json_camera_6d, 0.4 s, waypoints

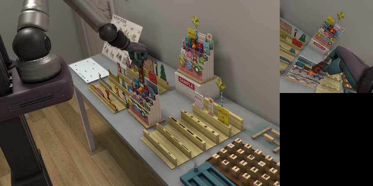R 3 -133 1451, 20 82 54, 88 -39 28, 0, tips 15 37 124, 16 54 126, 6 45 64, -10 41 58, -22 41 52. Base. Camera 917, -13 -85 -51
{"arm": {"position": [0.003, -0.133, 1.451], "rotation": [-0.441, -0.416, 0.795, 0.876, -0.394, 0.279], "gripper": 0.000, "thumb": [0.015, 0.037, 0.124], "index": [0.016, 0.054, 0.126], "middle": [0.006, 0.045, 0.064], "ring": [-0.010, 0.041, 0.058], "little": [-0.022, 0.041, 0.052]}, "base": [0.000, 0.000, 0.000]}

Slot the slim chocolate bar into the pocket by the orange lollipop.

{"arm": {"position": [-0.012, -0.123, 1.493], "rotation": [-0.443, -0.416, 0.794, 0.880, -0.372, 0.296], "gripper": 0.000, "thumb": [0.015, 0.043, 0.122], "index": [0.017, 0.047, 0.123], "middle": [0.006, 0.045, 0.064], "ring": [-0.010, 0.041, 0.058], "little": [-0.021, 0.041, 0.052]}, "base": [0.000, 0.000, 0.000]}
